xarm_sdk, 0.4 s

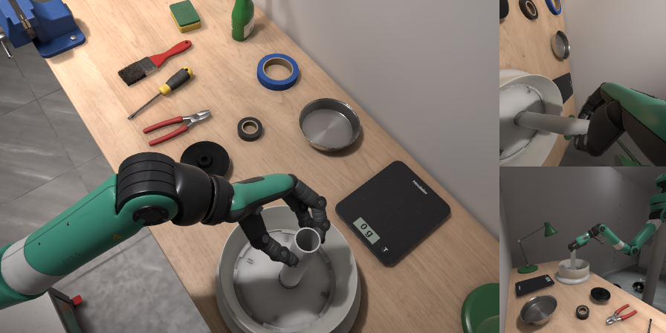R 808 -310 232, 20 -73 -65, 97 26 0, 33, tips 21 29 153, 30 82 155, 5 81 155. Camera 612 -419 837, 30 38 -87, 82 -58 3
arm.set_servo_cartesian([807.9, -310.5, 232.3, -180.0, 49.3, 105.2])
arm.set_gripper_position(233)
arm.move_thumb(20.8, 28.5, 153.0)
arm.move_index(29.8, 81.6, 155.0)
arm.move_middle(5.2, 81.4, 154.9)

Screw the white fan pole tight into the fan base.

arm.set_servo_cartesian([813.1, -312.2, 232.1, -180.4, 49.9, 69.2])
arm.set_gripper_position(127)
arm.move_thumb(24.1, 60.0, 143.0)
arm.move_index(29.2, 58.7, 147.7)
arm.move_middle(5.9, 69.6, 150.6)
